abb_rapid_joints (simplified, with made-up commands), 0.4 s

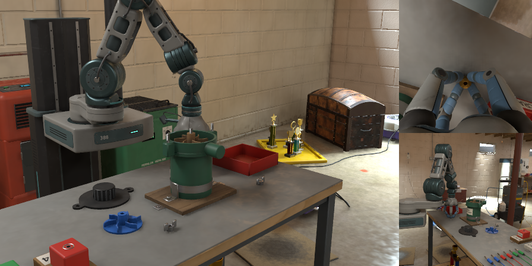R joints 11 -57 18 138 0 24 -26, 408 154 19, 0 0 -100, 33 95 0, 19, tips 0 -19 157, 19 0 157, 0 19 157, -20 0 157. Torso joints 577. Base. Camera 1438 -670 486, -74 62 -27, 64 77 0
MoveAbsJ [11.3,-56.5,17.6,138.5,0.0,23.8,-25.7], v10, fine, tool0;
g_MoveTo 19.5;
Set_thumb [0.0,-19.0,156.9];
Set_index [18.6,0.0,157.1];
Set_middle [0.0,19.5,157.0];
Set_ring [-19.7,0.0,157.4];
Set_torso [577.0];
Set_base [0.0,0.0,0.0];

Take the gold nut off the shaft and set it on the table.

MoveAbsJ [11.3,-56.6,17.3,138.5,0.0,24.1,-25.7], v10, fine, tool0;
g_MoveTo 21.5;
Set_thumb [0.0,-21.2,156.9];
Set_index [20.8,0.0,157.2];
Set_middle [0.0,21.7,157.1];
Set_ring [-22.0,0.0,157.5];
Set_base [0.1,0.0,0.0];
